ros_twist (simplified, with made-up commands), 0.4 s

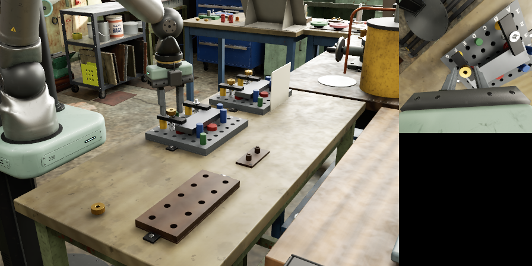R 395 184 80, 0 0 -100, 52 86 0, 37. Base. Camera 1055 -666 483, -51 76 -40, 83 55 -2

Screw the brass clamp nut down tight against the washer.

twist: {linear: {x: 0.000, y: 0.000, z: 0.000}, angular: {x: 0.00, y: 0.00, z: 1.98}}
gripper: {position: 0.037}
cmd_vel: {linear: {x: 0.000, y: 0.000}, angular: {z: 0.000}}
